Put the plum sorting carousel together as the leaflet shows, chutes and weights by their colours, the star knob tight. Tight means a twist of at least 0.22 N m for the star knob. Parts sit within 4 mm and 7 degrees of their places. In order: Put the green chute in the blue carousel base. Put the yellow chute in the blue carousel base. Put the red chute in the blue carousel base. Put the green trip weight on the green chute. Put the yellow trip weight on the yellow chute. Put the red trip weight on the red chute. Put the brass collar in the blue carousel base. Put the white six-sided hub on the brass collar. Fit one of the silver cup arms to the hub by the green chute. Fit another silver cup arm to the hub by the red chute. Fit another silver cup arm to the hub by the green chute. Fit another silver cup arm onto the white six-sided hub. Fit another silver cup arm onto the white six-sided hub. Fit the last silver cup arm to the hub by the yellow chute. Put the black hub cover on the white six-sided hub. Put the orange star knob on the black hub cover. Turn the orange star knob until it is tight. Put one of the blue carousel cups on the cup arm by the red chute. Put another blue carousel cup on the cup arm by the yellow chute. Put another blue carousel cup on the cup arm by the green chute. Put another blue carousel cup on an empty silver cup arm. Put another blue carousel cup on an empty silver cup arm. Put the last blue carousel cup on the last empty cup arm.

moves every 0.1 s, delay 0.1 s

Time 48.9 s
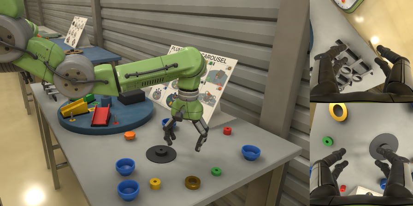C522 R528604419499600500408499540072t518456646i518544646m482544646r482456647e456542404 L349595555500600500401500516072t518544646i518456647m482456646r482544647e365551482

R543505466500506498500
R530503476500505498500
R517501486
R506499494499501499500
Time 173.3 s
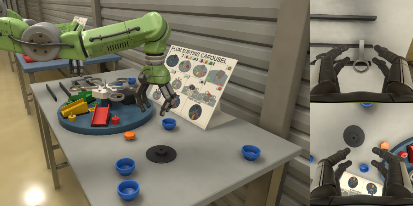C522 R499582441500600500410500543051t519467647i518534647m482534646r482466647e423526425 L381601613490599494447500585060t519538647i518462646m482462647r482538646e349532549

hold
hold
L498506500t500497500i500503500m500503500r500497500
L497513500t500491500i500509500m500509500r500491500
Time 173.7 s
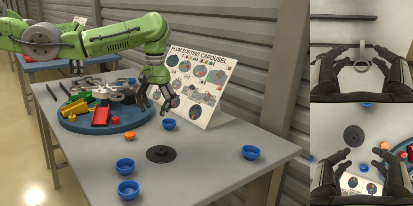C522 R499582441500600500410500543051t519467647i518534647m482534646r482466647e423526425 L381602613490599494447500585059t519538647i518462647m482462647r482537646e350532550

L498518500t500488500i500512500m500512500r500488500
L499519500t500488500i500512500m500512500r500488500
L499514499t500488500i500512500m500512500r500488500
L499508499t500488500i500512500m500512500r500488500
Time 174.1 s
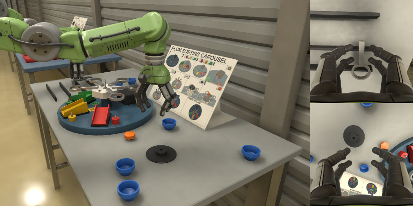C522 R499582441500600500410500543051t519467647i518534647m482534646r482466647e423526425 L381610613490599493447500585032t519523647i518475647m482476647r482524647e350531551

Lt500488500i500512500m500512500r500488500
Lt500496498i500506498m500506498r500495498
Lt500485494i500522491m500522491r500479491
Lt500474486i500536479m500536479r500465479
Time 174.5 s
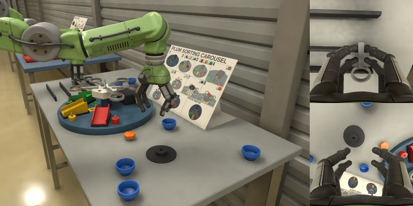C522 R499582441500600500410500543051t519467647i518534647m482534646r482466647e423526425 L381611613490599494447500585012t519514646i518486645m482486646r482514645e350531551

L499494499t500467480i500543470m500543470r500457470
L499489499t500467479i500543469m500543469r500457469
L499482499
L500476498t500469480r500458470
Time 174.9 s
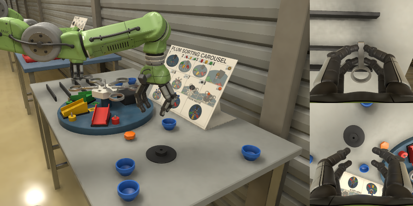C522 R499582441500600500410500543051t519467647i518534647m482534646r482466647e423526425 L381607613491599494447500585009t519511645i518486645m482487645r482512645e350532550

L500476499
L499481499
L499489499
hold
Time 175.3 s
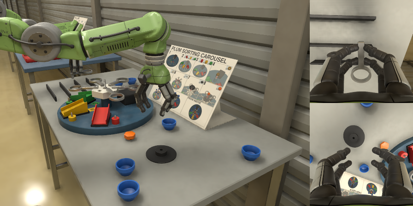C522 R499582441500600500410500543051t519467647i518534647m482534646r482466647e423526425 L381599613491599494447500585009t519511645i518486645m482487645r482512645e349532549

hold
hold
L502496492500505500500
L507493483500511499500
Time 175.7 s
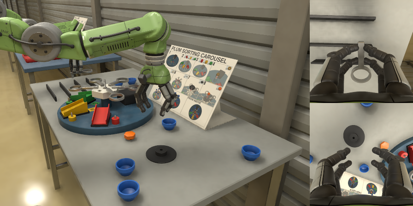C522 R499582441500600500410500543051t519467647i518534647m482534646r482466647e423526425 L381599613490599494449500586009t519511645i518486645m482487645r482512645e349532549

L514488469499520498500
L520483457499528497500
L524480448499534497500
L526479444499537497500
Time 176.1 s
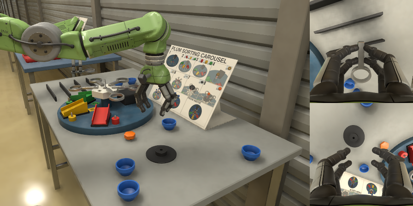C522 R499582441500600500410500543051t519467647i518534647m482534646r482466647e423526425 L389593597492600497483502599009t519511645i518486645m482487645r482512645e348537536

L527478443499538497500
L527478443499539497500
L527480443499539498500
L528482443499539498500
